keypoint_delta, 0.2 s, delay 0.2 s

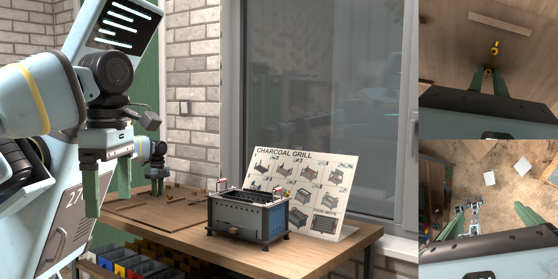R -165 177 683, 1 100 0, -20 0 -98, 110. L -236 457 1881, 0 100 -1, 68 1 74, 23. Base. Camera 482, 0 11 99, 100 0 0

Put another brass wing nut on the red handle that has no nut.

R500500500 L500501500484499484515500517 B500500500
